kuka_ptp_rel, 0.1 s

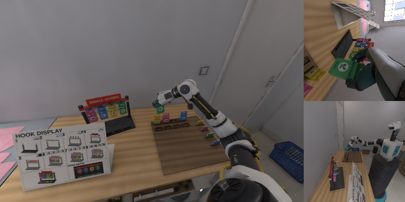R joints 25 61 109 88 -74 -75, 519 -381 279, 63 -11 -77, 13 99 -3, 51, tips 15 14 124, 24 80 125, 6 80 125, -10 42 57, -22 42 51. Torso joints 371. Base. Head -31 33. Camera 79 -51 672, 71 -43 -56, -51 -86 1

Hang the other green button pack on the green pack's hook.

PTP_REL {A1 0.30, A2 -0.36, A3 0.00, A4 -0.27, A5 -0.37, A6 0.14}
GRIP(36.1)
SET_thumb({thumb_x 0.0, thumb_y -1.1, thumb_z 0.9})
